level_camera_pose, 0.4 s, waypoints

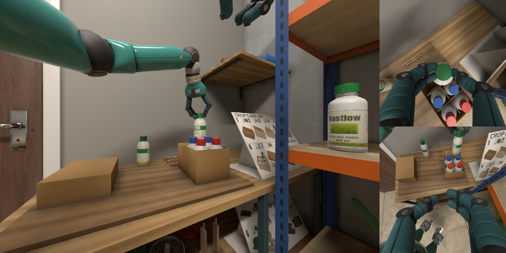R 71 -174 188, -20 78 60, 95 0 31, 15, tips 0 -16 145, 12 16 147, -12 16 147. L 45 -55 586, 19 84 51, 95 -3 -30, 24, tips 0 23 145, 12 -18 147, -12 -19 146. Base. Head 23 0. Camera 198, 0 0 100, 100 0 0
R518456297480578560595500531015t500500500i500500500m500500500 L511486396519584551595497470024t500500500i500500500m500500500 B500500500 E500500

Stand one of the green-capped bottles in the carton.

L511496396519584551595497470010t500488496i500510497m500509497
